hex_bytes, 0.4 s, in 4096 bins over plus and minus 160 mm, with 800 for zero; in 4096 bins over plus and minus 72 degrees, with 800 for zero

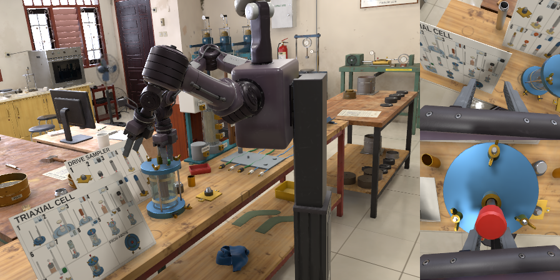R -217 518 1507, 0 100 0, 50 0 87, 28. L -300 384 1246, -46 87 19, 38 0 92, 50. Base. Camera 759, -2 28 96, 100 8 0

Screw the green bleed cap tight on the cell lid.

7FE80A80A80180A5BCD848008008008008008008C7800800800
